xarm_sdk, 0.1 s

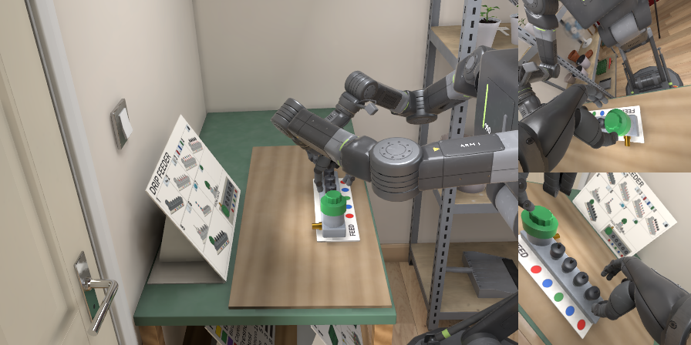R 427 -261 123, 0 0 -100, 95 30 0, 59, tips 15 10 125, 24 84 125, 7 83 125, -10 41 62, -22 40 56. L 435 -50 164, 0 0 -100, 92 39 0, 61, tips 15 -8 124, 24 -84 125, 6 -84 125, -10 -40 63, -22 -40 56. Base. Camera 565 1095 843, 4 -87 -49, -100 -1 -7
right.set_servo_cartesian([427.5, -261.1, 123.5, 179.9, -0.1, 107.4])
right.set_gripper_position(519)
right.move_thumb(15.2, 9.9, 124.5)
right.move_index(23.8, 83.6, 125.5)
right.move_middle(6.5, 83.4, 125.2)
right.move_ring(-10.1, 40.8, 62.2)
right.move_little(-22.1, 39.7, 55.6)
left.set_servo_cartesian([435.3, -50.1, 163.9, -180.0, 0.0, 113.3])
left.set_gripper_position(542)
left.move_thumb(15.2, -8.2, 124.0)
left.move_index(23.8, -84.4, 125.0)
left.move_middle(5.9, -84.4, 124.9)
left.move_ring(-9.7, -40.2, 63.1)
left.move_little(-21.8, -39.9, 55.8)
base.move(0.0, 0.0, 0.0)

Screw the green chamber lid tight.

right.set_servo_cartesian([427.7, -260.8, 164.2, 180.0, -0.2, 107.3])
right.set_gripper_position(535)
right.move_thumb(15.3, 8.8, 124.8)
right.move_index(23.7, 84.3, 125.5)
right.move_middle(6.5, 84.2, 125.1)
right.move_ring(-10.1, 41.3, 64.2)
right.move_little(-21.1, 39.7, 57.6)
left.set_servo_cartesian([436.9, -22.9, 195.9, -180.2, -0.1, 113.1])
left.set_gripper_position(536)
left.move_thumb(14.9, -8.5, 124.0)
left.move_index(23.9, -85.6, 125.0)
left.move_middle(5.9, -85.3, 124.9)
left.move_ring(-9.8, -40.0, 64.4)
left.move_little(-21.5, -39.7, 57.0)
base.move(-0.1, 0.1, 0.0)
